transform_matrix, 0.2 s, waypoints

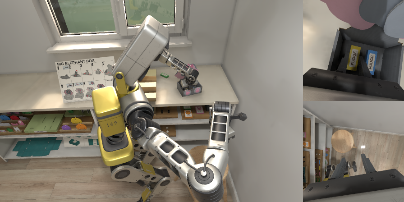R 372 -289 216, 21 0 -98, 0 -100 0, 46. L 519 308 20, 3 44 -90, 100 -8 0, 29. Base. Camera -55 -677 923, 21 71 -67, 94 -33 -5
right matrix: 0.978 0.003 0.208 0.372 0.003 -1.000 0.001 -0.289 0.208 0.000 -0.978 0.216; gripper: 0.046
left matrix: 0.068 0.997 0.034 0.519 0.895 -0.076 0.439 0.308 0.441 0.000 -0.898 0.020; gripper: 0.029
base: 0.000 0.000 0.000

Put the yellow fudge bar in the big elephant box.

left matrix: 0.068 0.997 0.035 0.519 0.896 -0.076 0.438 0.307 0.440 0.002 -0.898 0.021; gripper: 0.044
